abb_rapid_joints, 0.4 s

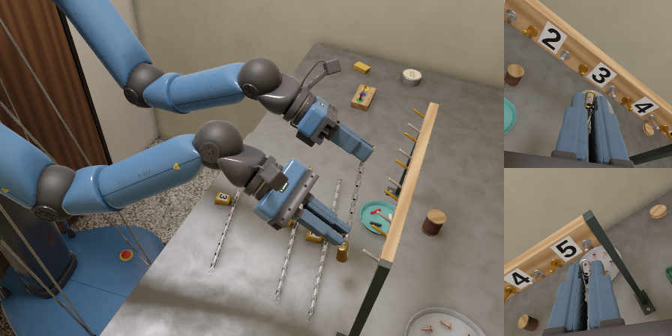R joints -14 29 92 -27 -60 -134, 767 -132 1079, 90 -17 -40, -32 -89 -32, 9. L joints -15 32 88 -8 -54 -146, 782 54 1086, 91 -12 -40, 6 -91 41, 9. Torso joints 671. Camera 749 -531 1614, -19 66 -72, 96 29 1
T_ROB_R: MoveAbsJ [-14.3,29.4,91.9,-26.7,-60.0,-134.5], vmax, fine, tool0;
T_ROB_R: g_MoveTo 9.3;
T_ROB_L: MoveAbsJ [-14.9,32.1,88.4,-8.0,-54.5,-146.0], vmax, fine, tool0;
T_ROB_L: g_MoveTo 9.3;
Set_torso [670.7];

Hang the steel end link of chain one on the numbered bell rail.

T_ROB_R: MoveAbsJ [-12.9,29.4,90.3,-25.5,-56.3,-136.5], vmax, fine, tool0;
T_ROB_R: g_MoveTo 0.3;
T_ROB_L: MoveAbsJ [-15.2,32.6,85.9,-8.0,-51.1,-146.6], vmax, fine, tool0;
T_ROB_L: g_MoveTo 0.0;
